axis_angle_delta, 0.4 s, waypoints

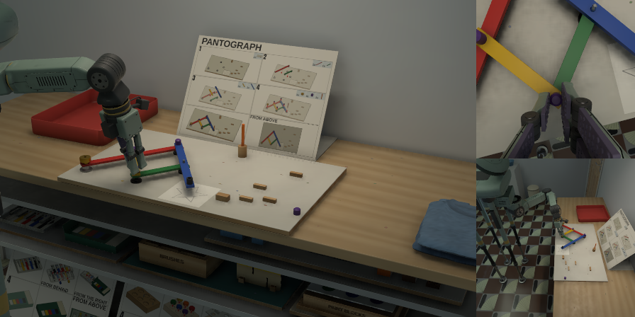R 620 -138 64, 25 -8 -97, -32 -95 0, 14. Base. Camera -768 -976 753, 85 35 -39, 38 -92 0

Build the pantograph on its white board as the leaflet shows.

position: 0.0 0.0 -0.1; rotation: 0.24 0.88 -0.42 0.1; gripper: 2.8
